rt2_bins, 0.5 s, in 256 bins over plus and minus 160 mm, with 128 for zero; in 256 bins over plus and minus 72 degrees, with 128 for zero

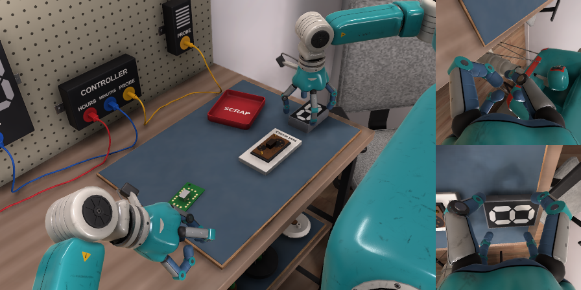R 418 -367 56, 0 -8 -100, -77 -64 6, 94, tips 0 -54 123, 54 0 123, 0 53 123, -53 0 123. L 340 159 137, -32 -67 -67, 44 -73 52, 6, tips 0 0 123, 20 0 91, 0 -19 91, -20 0 91. Base. Camera 44 481 696, 48 -60 -64, -80 -60 -3

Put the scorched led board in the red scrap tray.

0 134 197 151 134 128 83 67 128 129 128 127 128 128 128 128 128 128 128 128 128 128 128 128 128 128 243 128 128 128 128 128 128 128 128 128 128 128 128 128 128 128
